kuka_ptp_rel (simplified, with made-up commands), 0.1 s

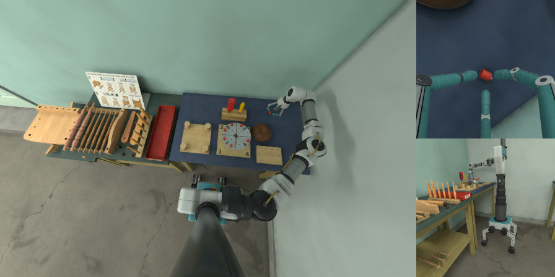R joints 84 48 -86 45 -88 74 156, 724 -447 887, 19 6 -98, 93 32 20, 32, tips 0 -22 199, 20 11 200, -19 11 199. Torso joints 353. Base. Camera 66 -4 1852, 36 4 -93, 11 -99 -1

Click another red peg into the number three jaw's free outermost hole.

PTP_REL {A1 -0.03, A2 -0.05, A3 0.02, A4 -0.15, A5 0.02, A6 -0.02, A7 -0.11}
GRIP(31.6)
